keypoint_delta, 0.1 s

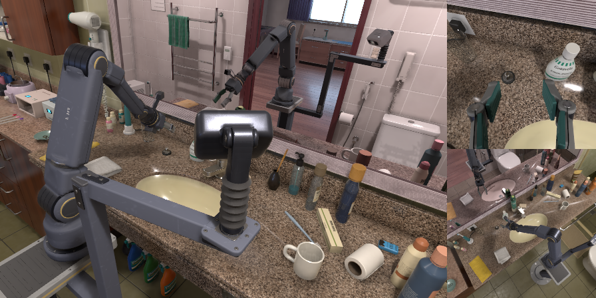R -201 500 1024, 21 63 75, 96 0 -28, 55. Camera 1594, 3 49 87, 100 -6 0

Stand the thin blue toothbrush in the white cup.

R539497469500506498507506491
